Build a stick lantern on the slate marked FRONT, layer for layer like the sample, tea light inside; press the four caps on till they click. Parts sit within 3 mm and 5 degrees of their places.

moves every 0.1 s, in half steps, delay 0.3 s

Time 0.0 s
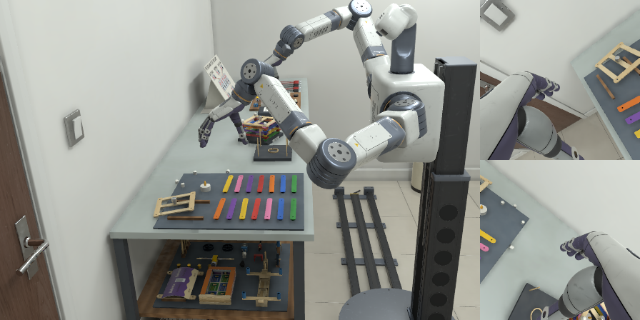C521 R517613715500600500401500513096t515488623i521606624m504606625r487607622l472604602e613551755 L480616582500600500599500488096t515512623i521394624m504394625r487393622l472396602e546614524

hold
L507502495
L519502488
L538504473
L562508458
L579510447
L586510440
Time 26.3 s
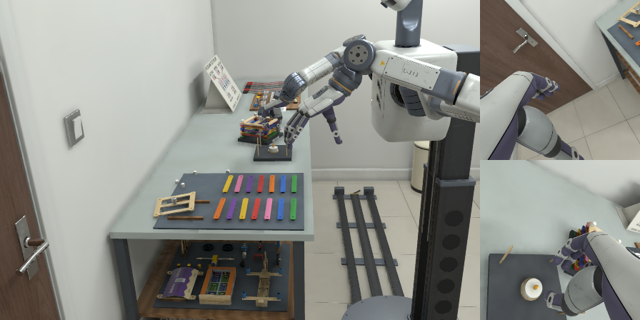C521 R525657743498600501424497565037t515521624i524573625m506574625r490540566l479539559e615586763 L536600527500600500600500497096t515512623i521394624m504394625r487393622l472396602e628573482

R512442413498480498500t500504500i500496500m500496500r500500501l500500501
R511446417498482498500i500496500m500495500
R509460439498486498500i500496500m500495500
R507474458498492498500t500502500i500499500m500499500
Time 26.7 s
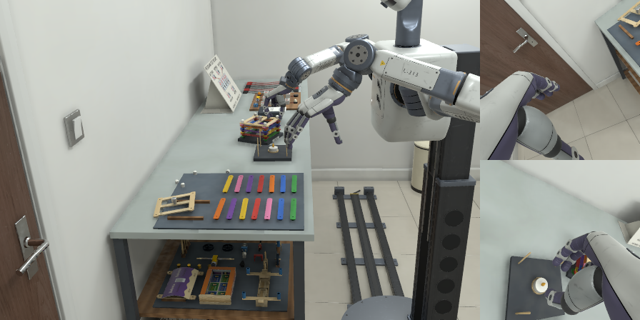C521 R527641728499600501417498556033t515524624i524572625m506572625r490541565l479539559e616584763 L536600527500600500600500497096t515512623i521394624m504394625r487393622l472396602e628573482

R504488480t500504499i500499500m500499500r500500498l501500498
R501496494500498500500t500502500m500499500r500499500l501500500
Rt500503499i500498499m500498499r500500498l501500499
Rt500501500i500499500m500499500r500500501l500500501
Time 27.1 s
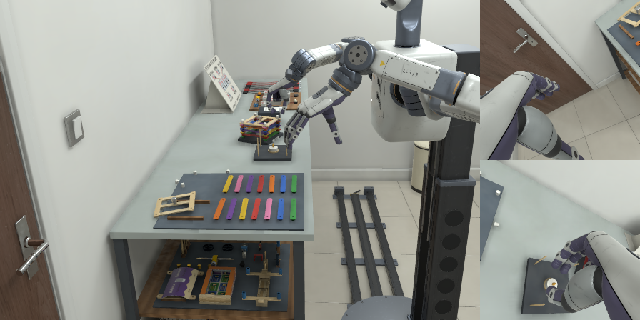C521 R529634717500600500413500548026t515527624i524568625m506568625r490541566l478539559e611586763 L536600527500600500600500497096t515512623i521394624m504394625r487393622l472396602e628573482

Rt500498500r500500501l500500501
B500500495
B500500481
B500500463
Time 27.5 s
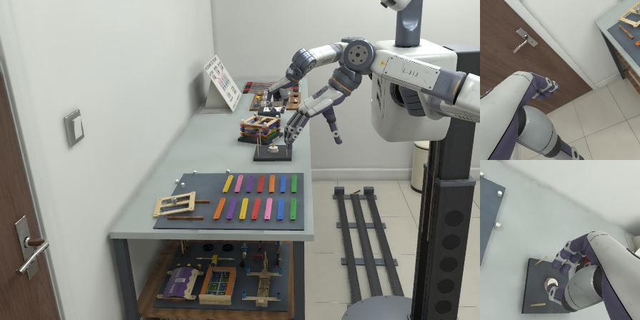C521 R529634716500600500412500548021t515530624i524567625m506566625r490540565l479539559e611586763 L536600527500600500600500497096t515512623i521394624m504394625r487393622l472396602e628573482

B500500451
R500502502 B500500449
B500500458
B500500476
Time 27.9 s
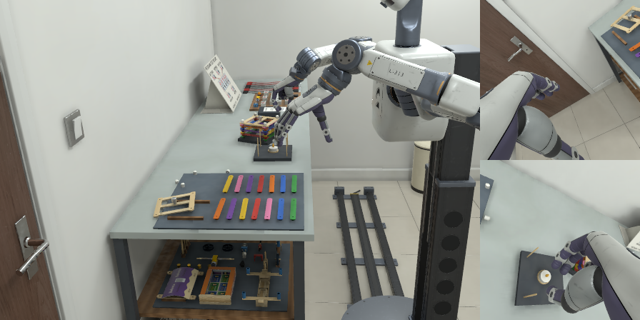C521 R536634724500600501416500554024t515528624i524567625m506566625r490540566l479539559e619586764 L529600534500600500599500490096t515512623i521394624m504394625r487393622l472396602e620573483

hold
hold
hold
hold
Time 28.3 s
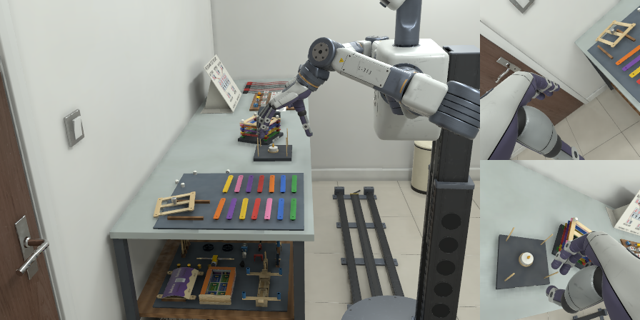C521 R548634734500600500422500563024t515528624i524567625m506566625r490540566l479539559e636586764 L521600546500600500598500479096t515512623i521394624m504394625r487393622l472396602e603573485

hold
R499508487500498500500
R497518467500494500500
R492532439500486500500
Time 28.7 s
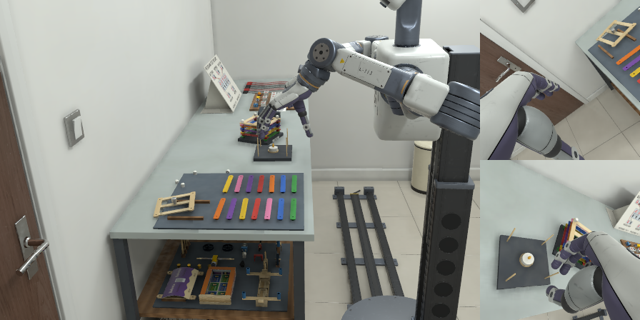C521 R547634733500600500422500562024t515528624i524567625m506566625r490540566l479539559e636586764 L521600545500600500598500480096t515512623i521394624m504394625r487393622l472396602e604573485

R489544418500482500500
R487554405500480500500
R488554401500480500500
R488556399498478500500
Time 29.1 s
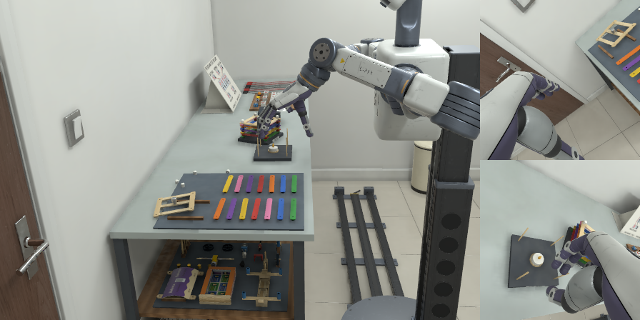C521 R546638725500600500418500557024t515528624i524567625m506566625r490540566l479539559e632588765 L521600545500600500598500480096t515512623i521394624m504394625r487393622l472396602e604573485

R488554399498478500500e413556476
R488554399500478500500e412558469
R488554399500478500500e414562461
R488556399500480500500e418564454
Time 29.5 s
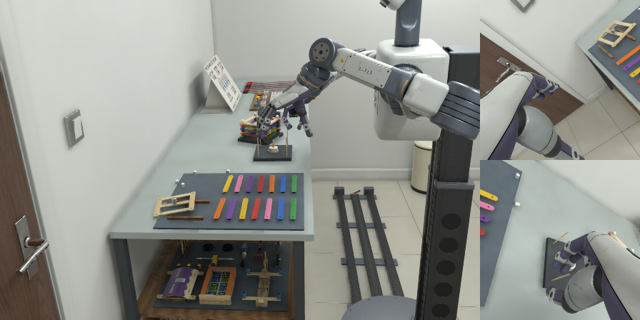C521 R543650704500600500411500545024t515528624i524567625m506566625r490540566l479539559e615599763 L521600545500600500598500480096t515512623i521394624m504394625r487393622l472396602e604573485

R486556399500480500500
R486554401500478500500
R488554401498478500500
R489552408498480500500e445550439
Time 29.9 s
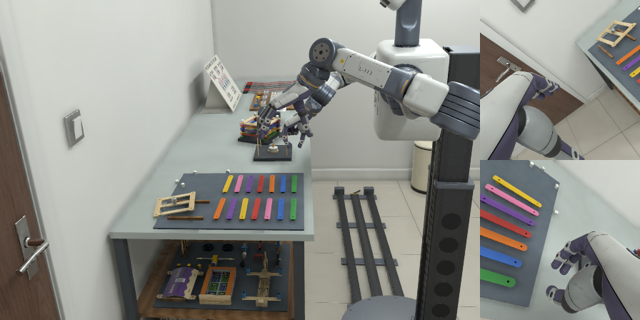C521 R541661684500600500405500531024t515528624i524567625m506566625r490540566l479539559e598611755 L521600545500600500598500480096t515512623i521394624m504394625r487393622l472396602e604574485

R491552416500482500500e453542443
R493546445500488502500e475530462
R498538473
R499522494
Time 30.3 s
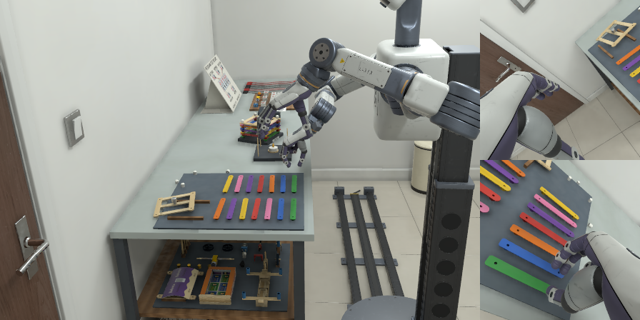C521 R538672664501600500401501516024t515528624i524567625m506566625r490540566l479539559e584623743 L521600545500600500598500480096t515512623i521394624m504394625r487393622l472396602e604573485

hold
R500500500
hold
hold
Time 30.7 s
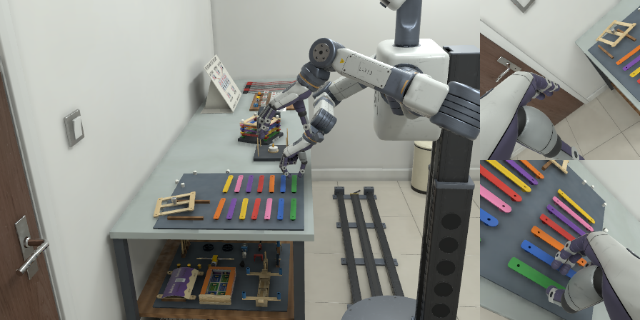C521 R538678659500600500401500513024t515528624i524567625m506566625r490540566l479539559e581628737 L521600545500600500598500480096t515512623i521394624m504394625r487393622l472396602e604573485

R502516500
R502530500
R502534500
R500528500500498500500
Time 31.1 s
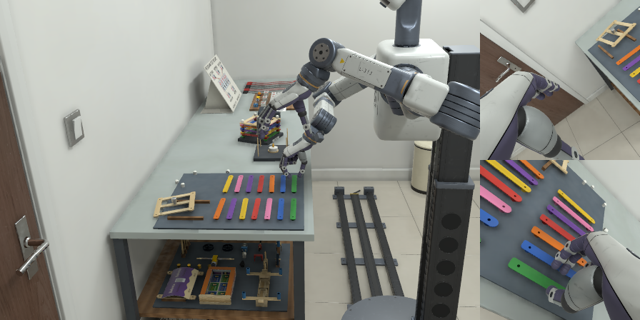C521 R538678659500600500401500513024t515528624i524567625m506566625r490540566l479539559e581628737 L521600545500600500598500480096t515512623i521394624m504394625r487393622l472396602e604573485

R500522500
R500518500
hold
hold
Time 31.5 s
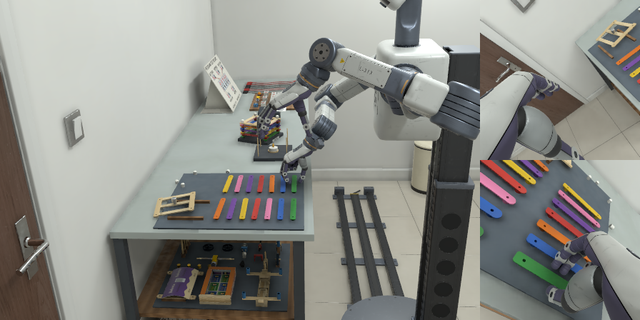C521 R538685659500600500401500512024t515528624i524567625m506566625r490540566l479539559e583631737 L521600545500600500598500480096t515512623i521394624m504394625r487393622l472396602e604573485

R500500500
Rt500504500i500496500m500495500
hold
Ri500496500
Rt500503500i500495500m500495500
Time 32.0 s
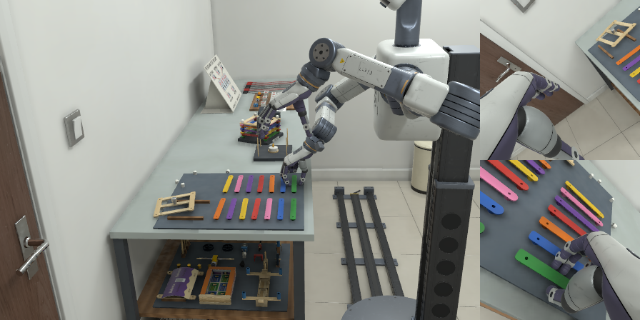C521 R538687659500600500401500512024t515528624i524567625m506566625r490540566l479539559e584631737 L521600545500600500598500480096t515512623i521394624m504394625r487393622l472396602e604573485

Rt500499500m500495500
Ri500497500m501500500
Rt500503499i499500499m500500499r500500499l500500499
Rr500500498l500500498
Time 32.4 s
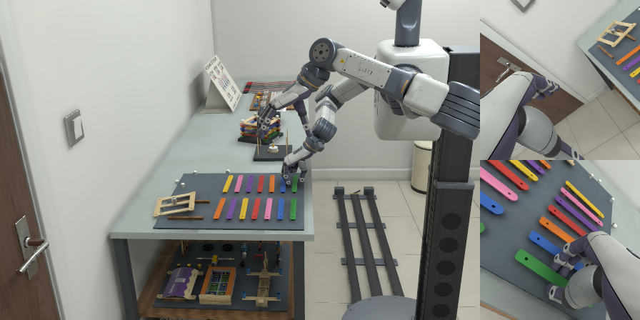C521 R538687659500600500401500512016t515530624i524562625m506561626r490540566l479539559e584631737 L521600545500600500598500480096t515512623i521394624m504394625r487393622l472396602e604573485

Rt500505499m500498499
R500498500i500499500r500501498
R500496500l501500499
R500494500
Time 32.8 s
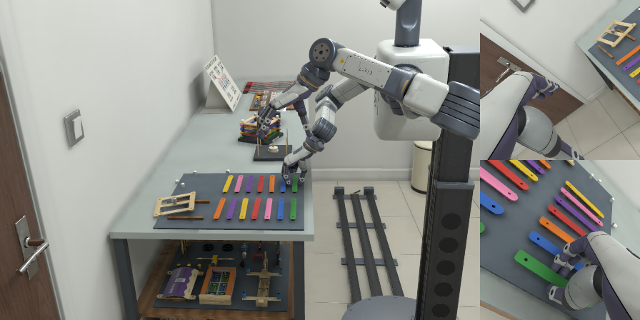C521 R538687659500600500401500512016t515530624i523562625m506561625r490540565l478539558e584631737 L521600545500600500598500480096t515512623i521394624m504394625r487393622l472396602e604573485

Rr500500499
R500498500
hold
hold
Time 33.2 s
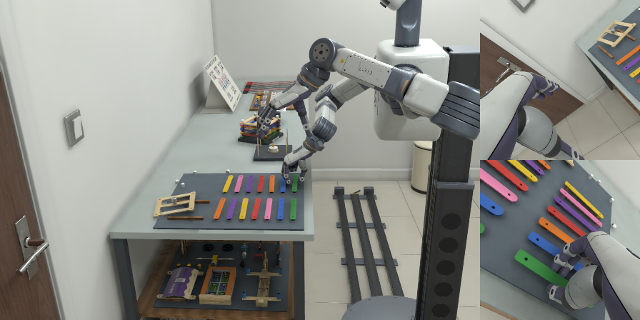C521 R538686659500600500401500512016t515531624i524562625m507561625r490541563l479539557e583631737 L521600545500600500598500480096t515512623i521394624m504394625r487393622l472396602e604573485

R500484500
R499466504e491482506
R500440520e495466522
R500428541e508452539
R500430569e533442558
R499446590e557434569
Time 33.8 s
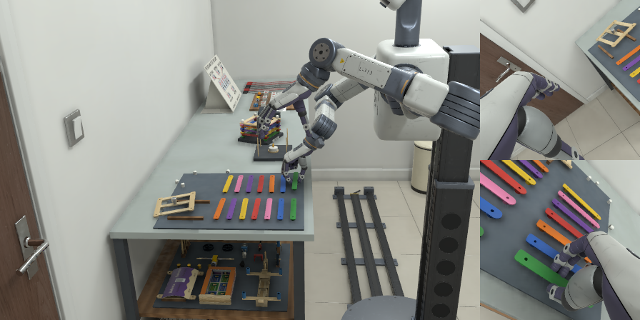C521 R538682659500600500401500512016t515531624i524562625m507561625r490541563l479539557e583630737 L521600545500600500598500480096t515512623i521394624m504394625r487393622l472396602e604573485

R499456602
R498458606
R501460604
R501462604
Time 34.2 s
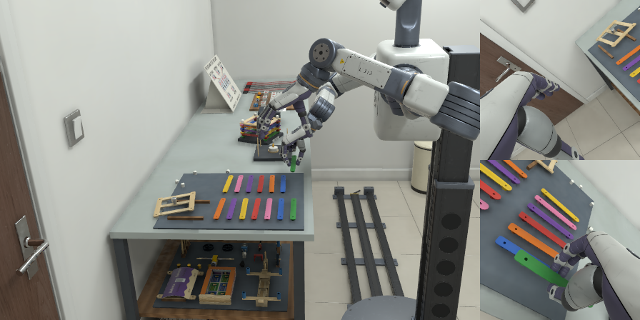C521 R538669671500600500401500512016t515531624i524562625m507561625r490541563l479539557e589619748 L521600545500600500598500480096t515512623i521394624m504394625r487393622l472396602e604574485

R498466606
R498472608
R500480608
R499484612500502500500
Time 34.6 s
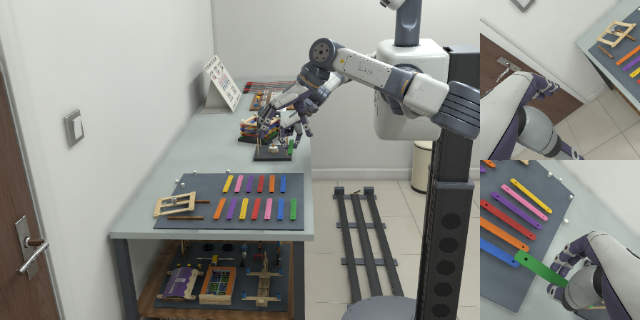C521 R538661693500600500401500512016t515531624i524562625m507561625r490541563l479539557e608605760 L521600545500600500598500480096t515512623i521394624m504394625r487393622l472396602e604573485

R499490610
R499492610
R500496608
R499498600
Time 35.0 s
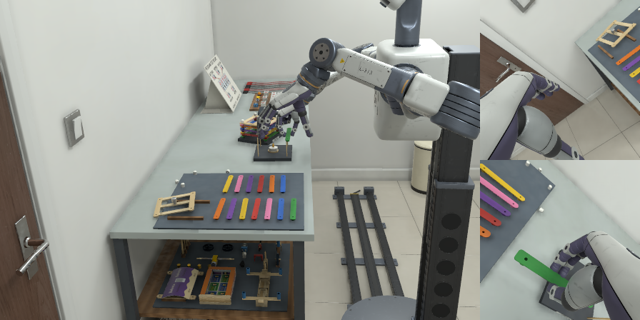C521 R538656715500600500401500512016t515531624i524562625m507561625r490541563l479539557e626594764 L521600545500600500598500480096t515512623i521394624m504394625r487393622l472396602e604573485

R499508573
R498518538
R499516512
hold
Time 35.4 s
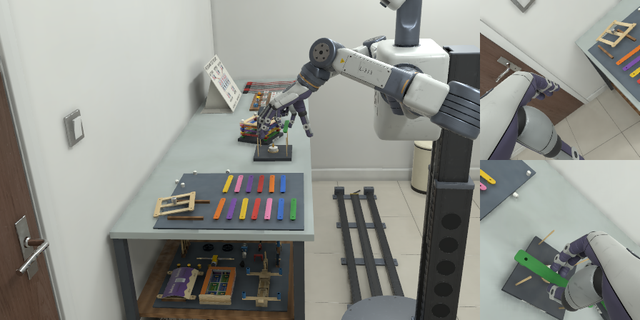C521 R538655737500600500401500513016t515531624i524562625m507561625r490541563l479539557e637587764 L521600545500600500598500480096t515512623i521394624m504394625r487393622l472396602e604573485

hold
hold
hold
R504510499500496500500
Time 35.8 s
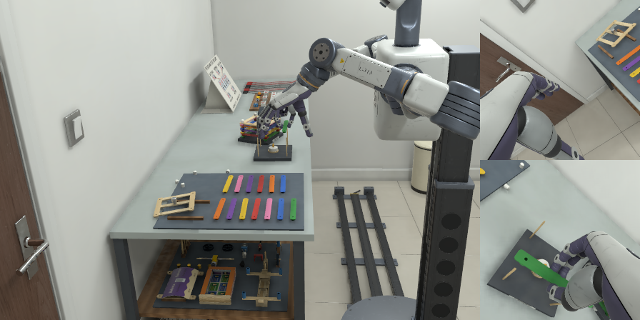C521 R538658742500600500401500513016t515531624i524562625m507561625r490541563l479539557e638587764 L521600545500600500598500480096t515512623i521394624m504394625r487393622l472396602e604573485

R509518496500494500500
R509520498500494500500
R504514499
R500512500
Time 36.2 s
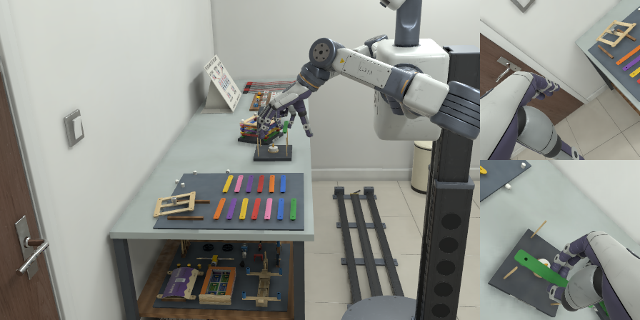C521 R538659742500600500401500511016t515531624i524562625m507561625r490541563l479539557e638587764 L521600545500600500598500480096t515512623i521394624m504394625r487393622l472396602e604573485

R498510500
hold
hold
hold
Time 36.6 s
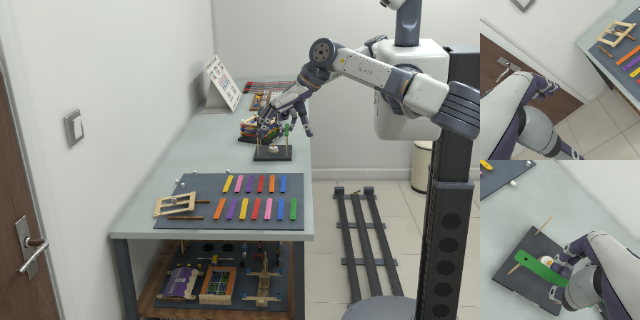C521 R539662742500600500400500509016t515531624i524562625m507561625r490541563l479539557e638587764 L521600545500600500598500480096t515512623i521394624m504394625r487393622l472396602e604573485

R502500498
R502502498500502500500
R502504498
R500506500
R500506500
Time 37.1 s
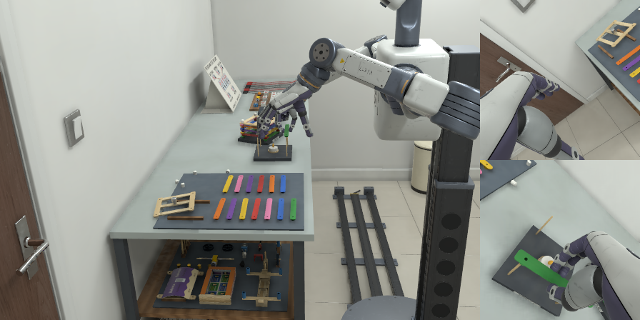C521 R539662742500600500400500509016t515531624i524562625m507561625r490541563l479539557e638588764 L521600545500600500598500480096t515512623i521394624m504394625r487393622l472396602e604573485

R500506500
R500504500
hold
R500502500
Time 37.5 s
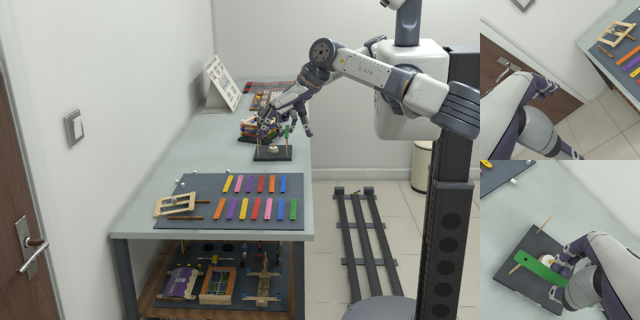C521 R539663742500600500401500510016t515531624i524562625m507561625r490541563l479539557e638588764 L521600545500600500598500480096t515512623i521394624m504394625r487393622l472396602e604573485

hold
hold
R500504500498500500500
R500510500
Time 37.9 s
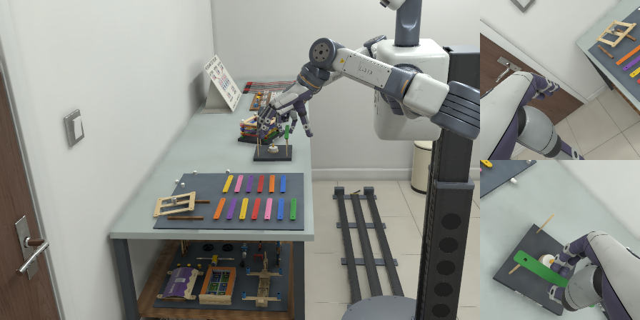C521 R539664742500600500400500510016t515531624i524562625m507561625r490541563l479539557e638588764 L521600545500600500598500480096t515512623i521394624m504394625r487393622l472396602e604573485

R500520500498500500500
R500530500498500502500
R500548500
R500562500
